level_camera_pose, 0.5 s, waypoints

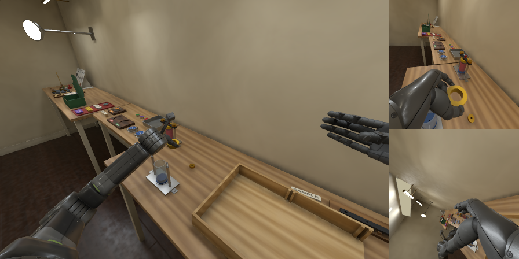R 308 141 269, -94 -15 32, 30 11 95, 96, tips 15 -12 123, 21 106 124, 4 106 125, -13 107 122, -28 104 102. L -106 399 585, 49 71 50, 71 0 -70, 34, tips 15 -13 124, 15 -79 125, 6 -45 63, -10 -43 56, -22 -42 51. Base. Head 27 29. Camera 596, 0 49 87, 100 0 0
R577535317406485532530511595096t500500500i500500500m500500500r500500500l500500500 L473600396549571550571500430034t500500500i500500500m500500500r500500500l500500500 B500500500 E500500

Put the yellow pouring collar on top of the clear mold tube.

L459609382550572549570500429018t501482497i502517497
